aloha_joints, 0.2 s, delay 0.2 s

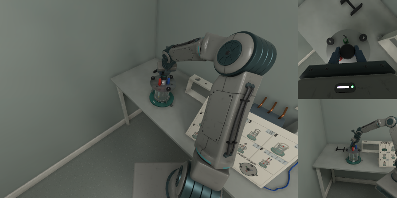R joints 25 32 41 97 -41 33 -148, 679 51 240, 48 3 -87, 8 -100 1, 41. Torso joints 575. Base. Camera -1 150 735, 67 0 -74, 1 -100 0
[0.433, 0.561, 0.714, 1.698, -0.722, 0.582, -2.587, 0.37, 0.575, 0.000, 0.000, 0.000]

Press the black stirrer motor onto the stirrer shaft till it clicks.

[0.404, 0.590, 0.679, 1.706, -0.753, 0.562, -2.557, 0.26, 0.573, 0.000, 0.000, 0.001]
